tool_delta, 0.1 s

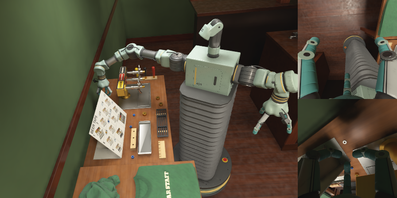R -434 1055 1320, 0 99 -14, 86 7 51, 29, tips 0 -23 133, 19 11 133, -19 11 133. L 482 753 657, 0 100 0, -88 0 -47, 142, tips 0 82 147, 71 -41 147, -71 -41 147. Base. Camera 1204, -5 65 76, 100 8 0

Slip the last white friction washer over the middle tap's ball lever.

R496499519501499500501t500500500i500500500m500500500 L500500500 B500500500
